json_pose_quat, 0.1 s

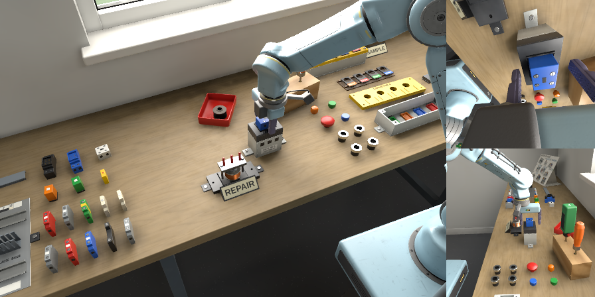R 459 279 101, 0 1 -100, 100 6 0, 71. Base. Camera -157 584 727, 68 -19 -71, -32 -95 -6
{"arm": {"position": [0.459, 0.279, 0.101], "rotation": [0.001, -0.685, -0.728, -0.002], "gripper": 0.071}, "base": [0.000, 0.000, 0.000]}

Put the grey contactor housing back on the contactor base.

{"arm": {"position": [0.461, 0.280, 0.070]}}
